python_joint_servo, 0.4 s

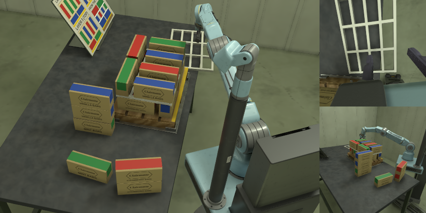R joints 1 66 -20 37 -1 62 -11, 845 -112 886, 42 -14 -90, -31 -95 0, 72. Torso joints 438. Base. Camera -735 663 2072, 66 -24 -71, -31 -95 3
arm.servo_j([0.022, 1.152, -0.351, 0.638, -0.020, 1.086, -0.189])
arm.gripper.move(0.072)
torso.move(0.438)
base.move(0.000, 0.000, 0.000)

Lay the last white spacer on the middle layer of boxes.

arm.servo_j([0.028, 1.286, -0.384, 0.599, 0.011, 0.941, -0.016])
